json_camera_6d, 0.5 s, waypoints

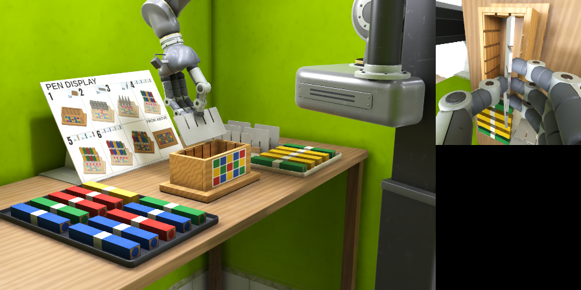R -60 -93 1368, 32 95 0, -75 26 61, 0, tips 0 -11 175, 30 11 178, 0 11 178, -30 11 177. Base. Camera 433, 0 -97 -24
{"arm": {"position": [-0.060, -0.093, 1.368], "rotation": [-0.581, 0.198, -0.789, -0.746, 0.257, 0.614], "gripper": 0.000, "thumb": [0.000, -0.011, 0.175], "index": [0.030, 0.011, 0.178], "middle": [0.000, 0.011, 0.178], "ring": [-0.030, 0.011, 0.177]}, "base": [0.000, 0.000, 0.000]}

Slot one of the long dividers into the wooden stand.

{"arm": {"position": [-0.062, -0.080, 1.361], "rotation": [-0.585, 0.193, -0.787, -0.745, 0.254, 0.617], "gripper": 0.000, "thumb": [0.000, -0.001, 0.170], "index": [0.030, 0.006, 0.175], "middle": [0.000, 0.005, 0.175], "ring": [-0.030, 0.005, 0.175]}, "base": [0.000, 0.000, 0.000]}
